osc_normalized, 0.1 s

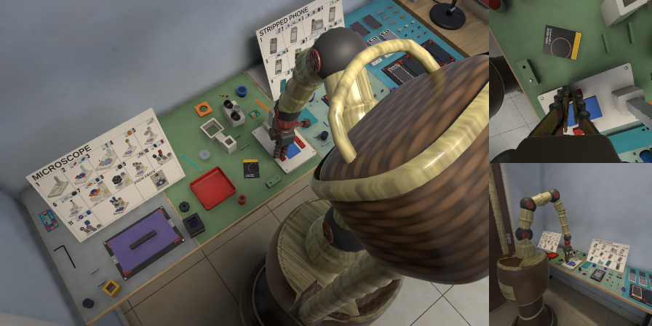R 393 -211 850, 0 0 -100, 87 -49 0, 6. Base. Camera 42 404 2092, 29 -35 -89, -73 -68 3

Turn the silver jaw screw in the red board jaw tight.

[0.003, -0.004, 0.000, -0.001, 0.001, -0.350, 1.00, 0.000, 0.000, 0.000]
